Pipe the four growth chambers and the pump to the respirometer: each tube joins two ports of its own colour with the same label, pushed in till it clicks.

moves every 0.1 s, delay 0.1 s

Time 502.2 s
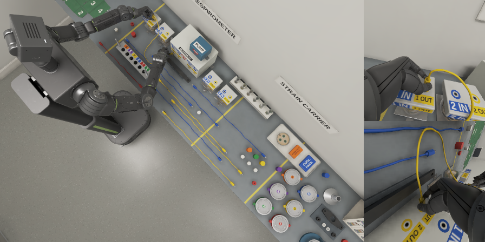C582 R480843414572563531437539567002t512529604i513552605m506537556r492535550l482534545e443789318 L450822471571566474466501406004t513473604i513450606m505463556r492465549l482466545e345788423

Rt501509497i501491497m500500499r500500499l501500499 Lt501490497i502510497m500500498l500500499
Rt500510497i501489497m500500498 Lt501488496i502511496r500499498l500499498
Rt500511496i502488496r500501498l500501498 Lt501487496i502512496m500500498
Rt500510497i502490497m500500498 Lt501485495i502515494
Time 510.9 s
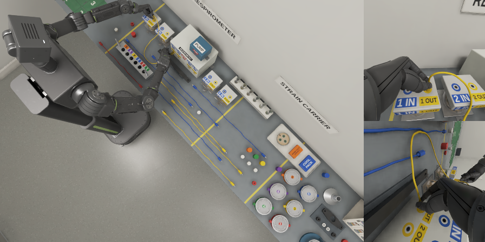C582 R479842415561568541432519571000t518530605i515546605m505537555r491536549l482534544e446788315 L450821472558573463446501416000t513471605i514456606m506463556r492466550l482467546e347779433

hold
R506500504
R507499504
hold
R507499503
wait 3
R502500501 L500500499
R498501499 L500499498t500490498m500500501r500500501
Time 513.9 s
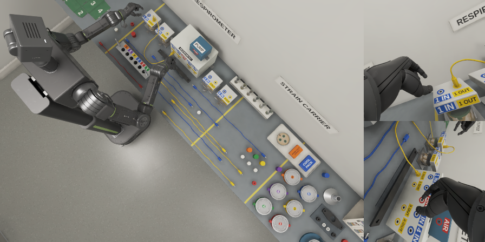C582 R489819384571570505480514597012t513522604i513557605m505537562r492534555l482534549e437794293 L431814476564571529456565437013t512478604i513443606m506463562r492466555l482467550e329797410

R516501471500519499500e484508497 L484501500518487515500
R515503471501519499500 L485501500516487516500
R514506470501519498500 L485500499514487517500
R514507470501519498500 L486500498512487519500e517504473
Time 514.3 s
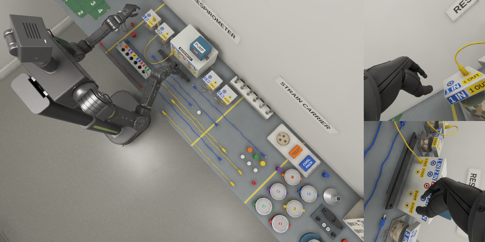C582 R495819375571570491499513599012t513522604i513557605m505537562r492534555l482534549e433796291 L426814477547572550454569444013t512478604i513443606m506463562r492466555l482467550e334802397

R514509470501519498500 L485500497511487520500e510502484
R514510469501519498500 L485500496509488522500e502500496
R514511468501519498500 L484500495507488522500e495499508
R514512467501518497500 L484500494505489523500e490497517
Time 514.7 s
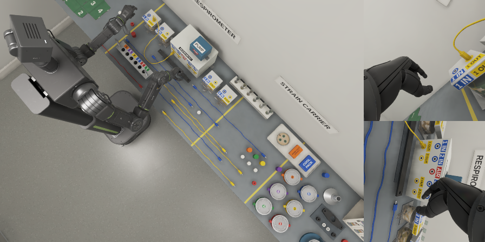C582 R500822365569569478520512597012t513522604i513557605m505537562r492534555l482534549e428798290 L421815476523574563446564445013t512478604i513443606m506463562r492466555l482467550e338803391

R514513467501518497500 L483500493504491524500e488496524
R514513466502519497500 L483501491502492525500e491496522
R513514465502519497500 L482502490499493525500e496497516
R513514465502518497500 L481502488497494525500
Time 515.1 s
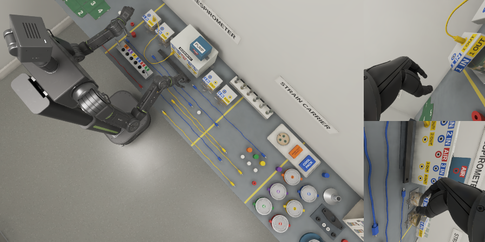C582 R504826354565568466539509592012t513522604i513557605m505537562r492534555l482534549e423799289 L415815474498574567437551442013t512478604i513443606m506463562r492466555l482467550e334802396

R513516464502518497500 L481502487496495525500
R513517465503517497500 L480501486495496525500
R513520465503517497500 L479502485494496525500
R512523466503517497500 L478502485493496525500
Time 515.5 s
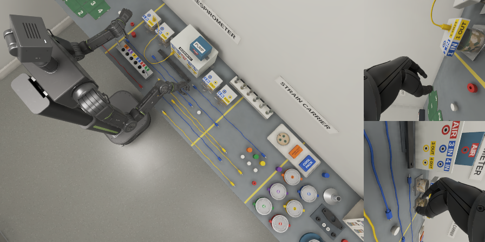C582 R509831343559567456556505583012t513522604i513557605m505537562r492534555l482534549e419801289 L409816470474573564429531436013t512478604i513443606m506463562r492466555l482467550e334801398

R511529467503516497500 L476502485492497524500
R510533470502514497500 L474502485492497522500e504501493
R507533478502510498500e499501505 L477501488494498517500e502502489
R504528486501506499500e505499500 L481500491e502503487
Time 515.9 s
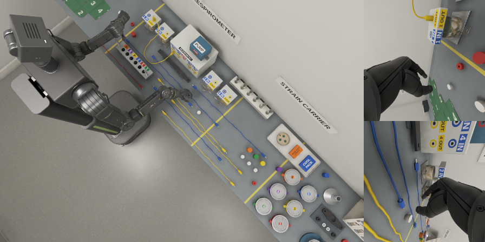C582 R512840333553567448569501573012t513522604i513557605m505537562r492534555l482534549e416802291 L401816465455568557427507433013t512478604i513443606m506463562r492466555l482467550e335801398

R501519493e507498497 L488499495498499505500
hold
hold
hold
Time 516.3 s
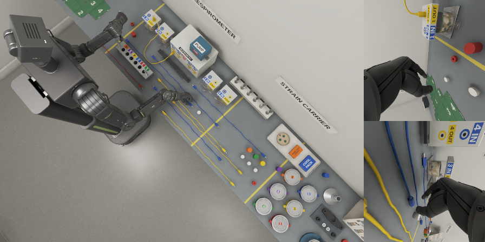C582 R513846330552567447571500570012t513522604i513557605m505537562r492534555l482534549e417801291 L397816463450567555427501432013t512478604i513443606m506463562r492466555l482467550e335802394

hold
hold
hold
hold
L499500501
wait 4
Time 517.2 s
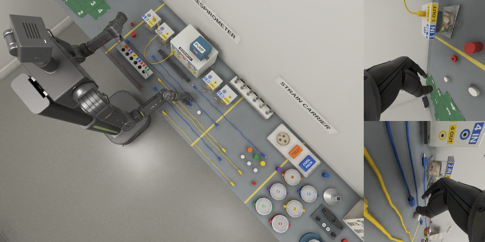C582 R513847330552567447571500570012t513522604i513557605m505537562r492534555l482534549e417801291 L397816464449567555427501432013t512478604i513443606m506463562r492466555l482467550e335802394

R500505499
R500510499500501499500
R500516498
R500518499
R499516499
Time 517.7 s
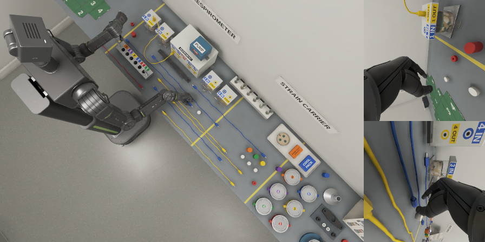C582 R513849330552567446572500570012t513522604i513557605m505537562r492534555l482534549e417801292 L397816464449567555427501432013t512478604i513443606m506463562r492466555l482467550e335802394

R499512500
hold
R499503500
hold
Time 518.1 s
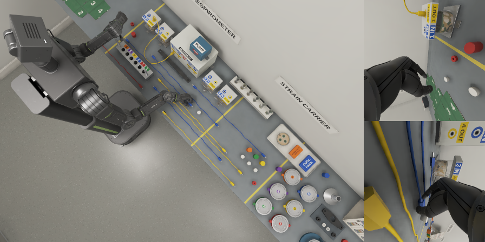C582 R513854330552566446572500569012t512522604i513556605m505537562r492534555l482534549e417802294 L397816464449567555427501432013t512478604i513443606m506463562r492466555l482467550e335802394

Rt501503500i500498500l501499501
Rt501505500i500496500
hold
Rt501505500i501495500
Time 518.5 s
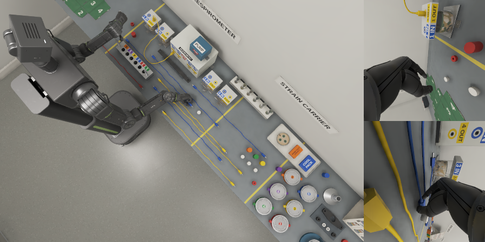C582 R513854330552566446572500569009t512524605i512556605m505537562r492534555l482533550e417802294 L397816464449567555427501432013t512478604i513443606m506463562r492466555l482467550e335802394

Rt501505500i501494500
Rt501505500i501494500
Rt501502500i501496500
Rt501505498i501493498
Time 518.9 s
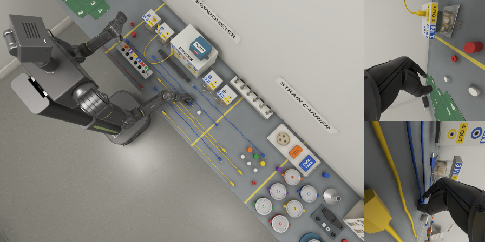C582 R513854330552566446572499569004t512528605i512554606m505537562r492534555l482533550e417802294 L397816464449567555427501432013t512478604i513443606m506463562r492466555l482467550e335802394

Rt501509497i502488496m500500498r500500498l500500498
Rt502512496i503486495m500500497
Rr500500497
Rt501512496i502487495m500500497l501500498
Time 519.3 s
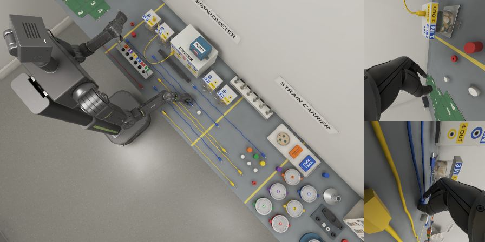C582 R513854330552566447572499569002t512529604i513552606m505537560r492534554l482533548e417802294 L397816464449567555427501432013t512478604i513443606m506463562r492466555l482467550e335802394

R499500499r500500498
R498495500i502487496m500500497r500500498l501500498
R497488502
R497478507t501510497i502489497m500500497r500500498l500500498
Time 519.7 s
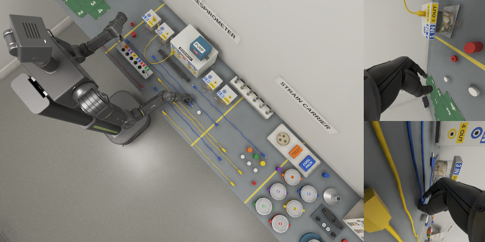C582 R513853330552567446572500569002t512529604i513551605m505537557r492534551l483533546e417802294 L397816464449567555427501432013t512478604i513443606m506463562r492466555l482467550e335802394

R498470513t501507498i501493498r500500498
R501465521t501505498i501494498r500501498l500501499
R505464528r500501499l500501500
R508468532t500506498m500500501e519497516
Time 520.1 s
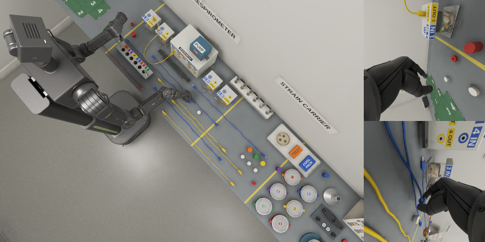C582 R513845334552567446572500569003t513528604i513551605m506537554r492534549l482533545e417802294 L397816464449567555427501432013t512478604i513443606m506463562r492466555l482467550e335802394

R509474530r500501501e523495513
R508481523e521495509
R505488515
hold
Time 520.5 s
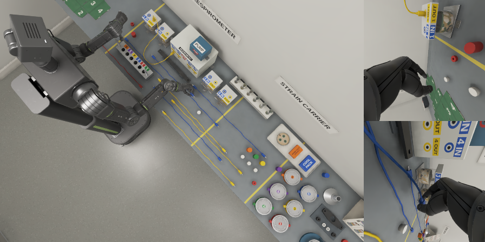C582 R516837343552567446572500569003t513528604i513551605m506537555r492535550l482534545e423801298 L397816464449567555427501432013t512478604i513443606m506463562r492466555l482467550e335802394

R501497503
hold
hold
hold
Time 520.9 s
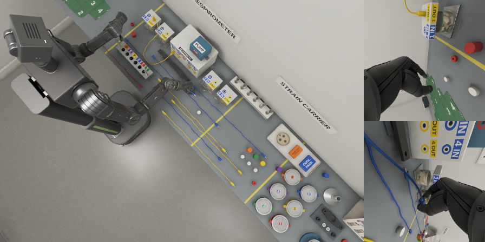C582 R517836345552567446572500569003t513528604i513551605m506537555r492535550l482534545e424800299 L397816464449567555427501432013t512478604i513443606m506463562r492466555l482467550e335802394

hold
hold
B500495500
B500487500
B500477500
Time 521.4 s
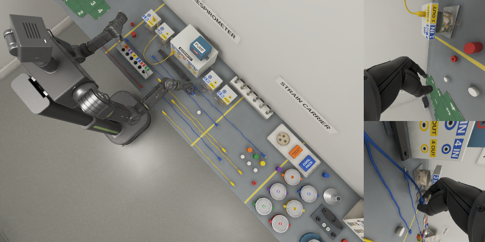C582 R517836344552566446572500569003t513528604i513551605m506537555r492535550l482534545e425800299 L397817463450567554427501432013t512478604i513443606m506463562r492466555l482467550e336802394

B500468500
B500459499
B500452499
B501446500
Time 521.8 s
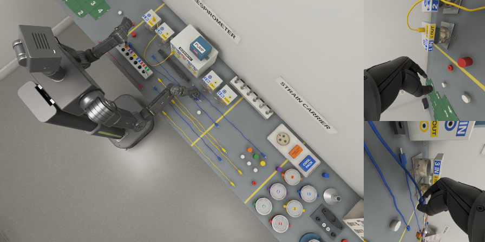C582 R527836333552566446572500569003t513528604i513551605m506537555r492535550l482534545e433800290 L408817452450567555427501432013t512478604i513443606m506463562r492466555l482467550e344802384

B501441500
B501438499
B500435499
B500434500
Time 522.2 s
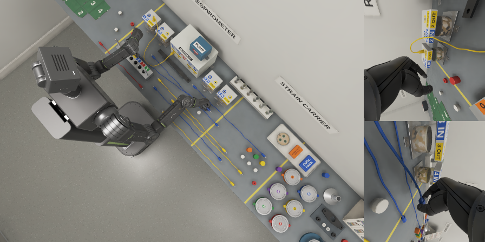C582 R545836315552567446572500569003t513528604i513551605m506537555r492535550l482534545e450800272 L425817434450567555427501432013t512478604i513443606m506463562r492466555l482467550e361802367

B500434500
B501437499
B501440499
B501445499
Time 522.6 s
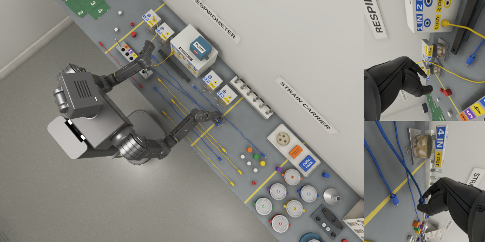C582 R563836294551567446572500569003t513528604i513551605m506537555r492535550l482534545e469800251 L444816413450567555427501432013t512478604i513443606m506463562r492466555l482467550e380802347

B500451500
B500458500
B500466500
B500474499
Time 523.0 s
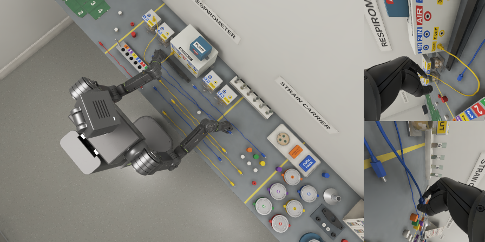C582 R577836279551567446572500569003t513528604i513551605m506537555r492535550l482534545e483800236 L458816399450567555427501432013t512478604i513443606m506463562r492466555l482467550e394802331

B500484500
hold
hold
hold
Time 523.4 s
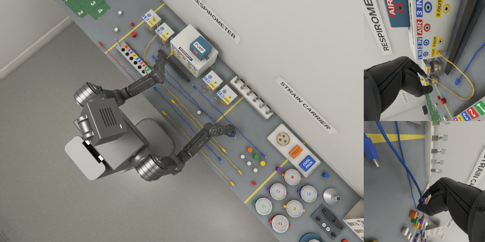C582 R581836275551567446572500569003t513528604i513551605m506537555r492535550l482534545e488800230 L462816395450567555427501432013t512478604i513443606m506463562r492466555l482467550e399802325

Rt501507499i500495499m500500501
hold
hold
hold
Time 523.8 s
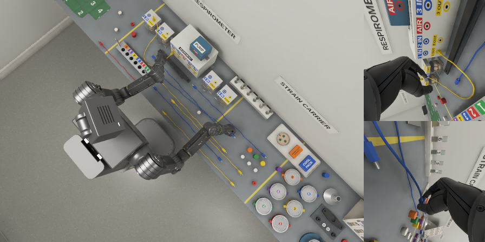C582 R580836275552567446572500569003t513529605i513552606m506537556r492535550l482534545e488800230 L461816395450567555427501432013t512478604i513443606m506463562r492466555l482467550e399802326

hold
hold
R500499498 L501505495500499499500
R503499495 L504512488499498499500
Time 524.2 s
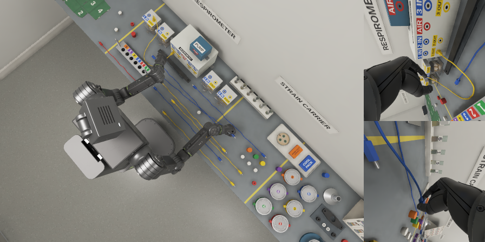C582 R580836275552567446572500569003t513529605i513552606m506537556r492535550l482534545e488800230 L461816395450567555427501432013t512478604i513443606m506463562r492466555l482467550e399802326

R506499492 L508524478498497498500
R509499489 L512534469497495498500
R511499487 L515543462496494497500
R512499486 L516548458496494497500
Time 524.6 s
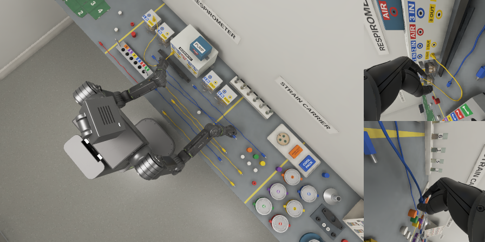C582 R583836273551567446572500569003t513529605i513552606m506537556r492535550l482534545e489800229 L464824388449569551429501429013t512478604i513443606m506463562r492466555l482467550e401803322

R510499488 L515549460496494497500e511500481
R507499491 L513547466497495497500e510499489
R504499495 L509540476e506499500
Rt499505498i501493498 L505533485498498498500e504499503
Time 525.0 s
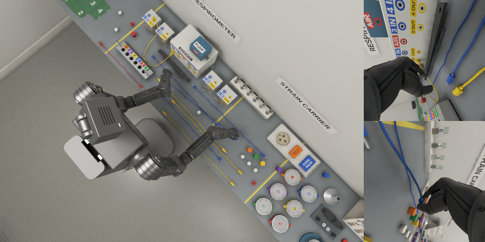C582 R586836269551567446572500569003t513529605i513552606m506537556r492535550l482534545e491799227 L469839376448572546434500425013t512478604i513443606m506463562r492466555l482467550e405803315

R500499499 L501521493
L499512497
hold
L499501499
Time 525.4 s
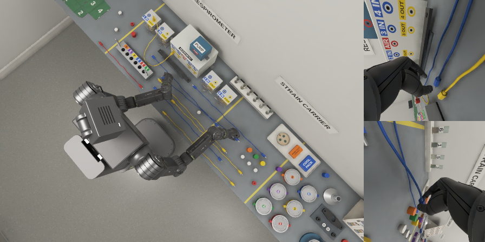C582 R586836269551567446572500569003t512528604i513552606m506537556r492535550l482534545e491799227 L470846374448573544435500424013t512478604i513443606m506463562r492466555l482467550e405803316

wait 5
R498499501
hold
hold
hold
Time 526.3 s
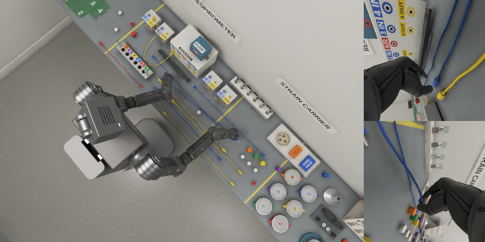C582 R586836269551567446572500569003t512528604i513552606m506537556r492535550l482534545e491799227 L470846374448573544435500424013t512478604i513443606m506463562r492466555l482467550e405803316

hold
L498505501501499500500
L496511503
L496517503
L497519503
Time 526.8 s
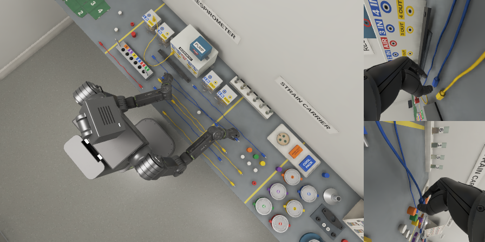C582 R586836269552567446572500569003t512528604i513552606m506537556r492535550l482534545e491799227 L470848374448573544436500424013t512478604i513443606m506463562r492466555l482467550e406803316

L498517502
L498512501
L499507500
L499503500
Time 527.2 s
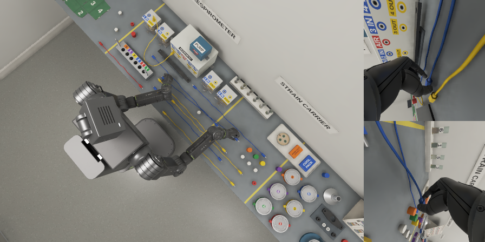C582 R586836269552567446572500569003t512528604i513552606m506537556r492535550l482534545e491799227 L469853375447573544436500423013t512478604i513443606m506463562r492466555l482467550e406803316

hold
Lt500497500i500504500
Lt501495500i501506500
Li501507500
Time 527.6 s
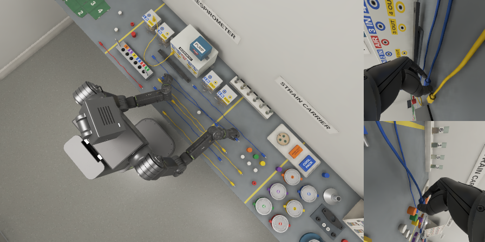C582 R586836269552567446572500569003t512528604i513552606m506537556r492535550l482534545e491799227 L469854375448573544436501423012t512478604i512444606m506463562r492466555l482467550e407802317

Lt501496500i501508499
Lt500496500i501509499
Lt500499500i501507499
Lt501496499i502508498
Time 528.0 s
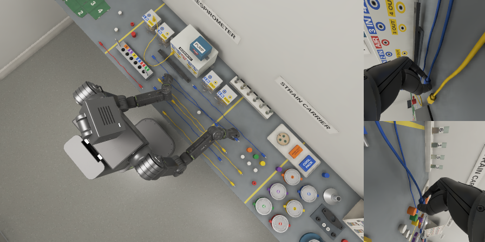C582 R586836269552567446572500569003t512528604i513552606m506537556r492535550l482534545e491799227 L469854375448573545436501424006t512474605i513448606m506463562r492466555l482467550e407802317

Lt501491497i502512496m500500497r500500498l500500498
Lt502488496i503515494l501500498
Lt501488496r500500497
R499498500 Lt501487496i502514495m500500497l501499498
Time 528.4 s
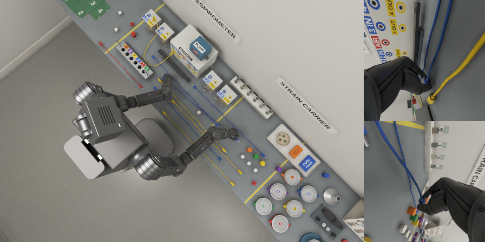C582 R586836269552567446572500569003t512528604i513552606m506537556r492535550l482534545e491799227 L469854375448573545436501424004t513473604i513450606m506463560r492466554l482467548e407802317

R499494500 L498499500r500500498
R499488499 L498494500499500499500t501488497m500500497r500500498l500500498
R498478499500498500500 L499484501499501496500
R496468498500497500500 L501472502500503492500t501491497i502509497m500500498r500500498l500500498
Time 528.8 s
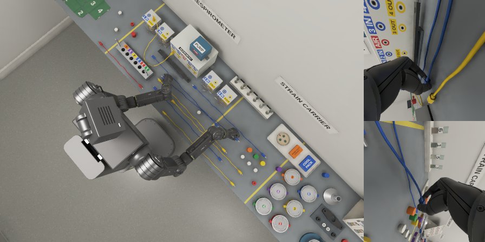C582 R586835269552567446572500569003t512528604i513552606m506537556r492535550l482534545e491799227 L469853375448573544436500424004t513473604i513451606m506463557r492466551l483466546e406803317

R494462498500494500500 L503464504500505487500t500493498i501506499m500500498r500500498
R492460498500493501500 L504459506499507483500r500499499l500499499
R491463498499491501500 L505458509499509480500t500492498i501508498
R491467500499490501500t500508498i501493498 L505459510499509479500t500491497i501510496r500499499e473501510
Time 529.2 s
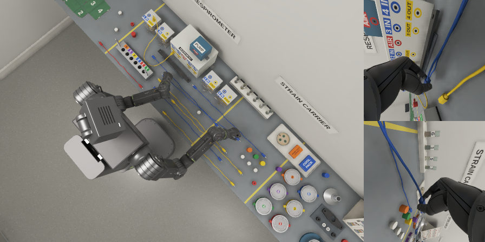C582 R585825269554567449569500572003t512528604i513552606m506537556r492535550l482534545e492798223 L471844376458579546433507426004t513473605i513450606m506463555r492466549l482466544e401803316

R490471501499489501500t500509497i501492497m500500499r499500499 L506460511499509478500t501489497i502511496e473499518
R490474502500489501500t500506498i501494498 L507462511498509478500t501488496i502511496m500500499l500499499e473497525
R489476504500488501500 L507463512498509477500t501489497i502509497r499499499e475496525
R489477505500488501500i501494499 L507464512497509477500t501490497i501508497
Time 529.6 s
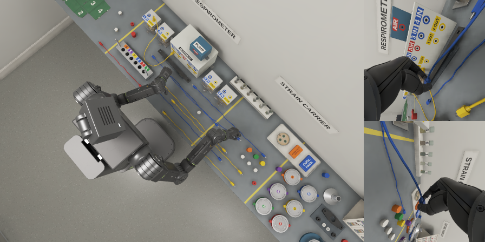C582 R583815269559567454560501580003t512529604i513552605m506537555r491535549l482534545e494796217 L474832379482586547429522433004t513473605i514451606m506463554r492465548l482465544e393803320

R488478508500488501500m500500501r500500501 L507464513497508478500t500493498i500506498l500501500e483497513
R489479509500488501500 L507466513497507479500m500500501r500500501l500501501e487497510
R491483509500490501500 L506471511497506482500e491497508
R493487507500492501500 L504478509498504486500m500500502l501500501
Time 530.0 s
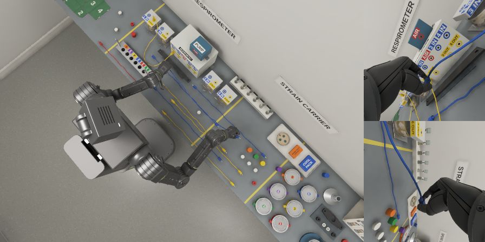C582 R580809272563568462550502587003t512529604i513552606m506537556r491535550l482534545e496794212 L477821383507589545431537438004t513473604i513450606m506463554r491464548l482465544e387802326

R495492505 L502486506r500501501
hold
hold
hold
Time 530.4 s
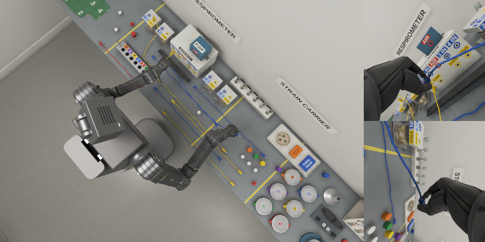C582 R578806274565568467544503590003t512529604i513552606m506537556r491535550l482534545e497793210 L479816386519588543433544440004t513473604i513450606m506463556r491465549l482466545e385801327

hold
hold
B500505500
B500514500
B500525500
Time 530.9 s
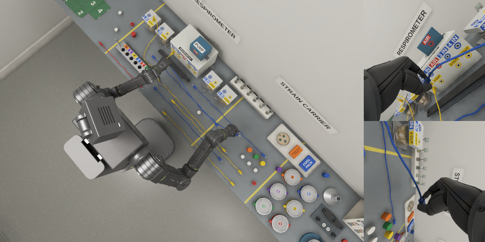C582 R578806274565568467543502590003t512529604i513552606m506537556r491535550l482534545e497793210 L479815386519588543433544440004t513473604i513450606m506463556r491465549l482466545e385801328

L496500503 B499534500
B499543500
B499551500
B499558500
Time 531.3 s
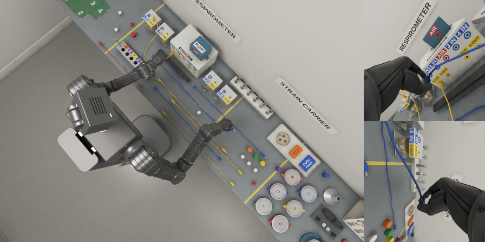C582 R569806284565568467543503590003t512529604i513552606m506537556r491535550l482534545e488793220 L469816396519588543433544440004t513473604i513450606m506463556r491465549l482466545e375801338

B499563500
B499566500
B499568500
B498569501
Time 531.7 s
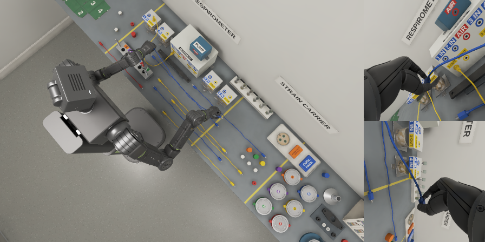C582 R551806303565568467543502590003t512529604i513552606m506537556r491535550l482534545e470793239 L452815415519588543433544440004t513473604i513450606m506463556r491465549l482466545e358801357

B498568501
B499565500
R499499499 B499560500
B499555500
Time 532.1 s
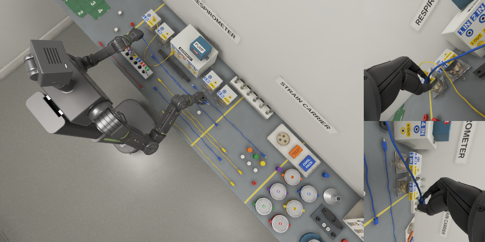C582 R531805324565568467543502590003t512529604i513552606m506537556r491535550l482534545e450793260 L431815436519588543434544440004t513473604i513450606m506463556r491465549l482466545e338801377

B499548500
B500540500
B500531500
B500521500
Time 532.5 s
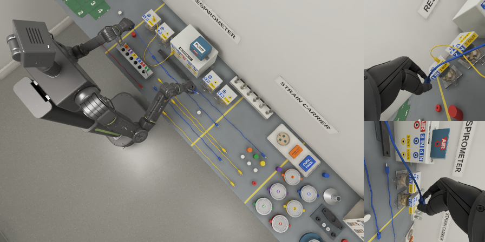C582 R516805339565568467543503590003t512529604i513552606m506537556r491535550l482534545e436793275 L417816451519588543434544439004t513473604i513450606m506463556r491465549l482466545e324801392

B499511500
hold
hold
hold
